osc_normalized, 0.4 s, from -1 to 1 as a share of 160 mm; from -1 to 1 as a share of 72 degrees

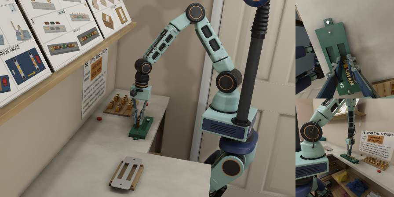R 414 174 870, 0 0 -100, 98 22 0, 15. Base. Camera -293 1864 1665, 34 -87 -35, -91 -40 10

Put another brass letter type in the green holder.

[0.003, -0.018, -0.012, 0.005, 0.006, 0.000, 0.84, 0.000, 0.000, 0.000]
